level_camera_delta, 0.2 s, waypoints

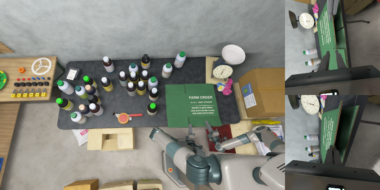R 596 1500 228, -20 38 90, 0 92 -39, 3. L 424 1456 184, 18 50 85, 2 86 -51, 24. Base. Camera 2279, -2 95 32, 100 2 0

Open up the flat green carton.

R500501499498499500497 L518528463526500501500 B500500500
